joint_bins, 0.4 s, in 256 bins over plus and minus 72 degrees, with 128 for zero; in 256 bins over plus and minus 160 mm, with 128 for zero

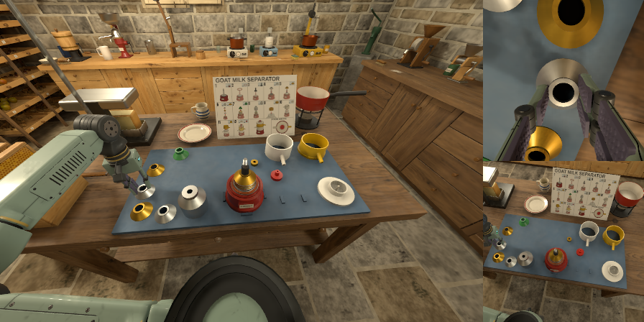R joints -90 97 85 99 81 94 155, 618 328 52, -1 0 -100, -27 96 0, 33. Torso joints 618. Base. Head -5 45. Camera 237 -7 530, 70 -6 -71, -9 -100 0

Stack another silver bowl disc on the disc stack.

128 133 121 133 121 133 121 3 128 128 128 128 128 128
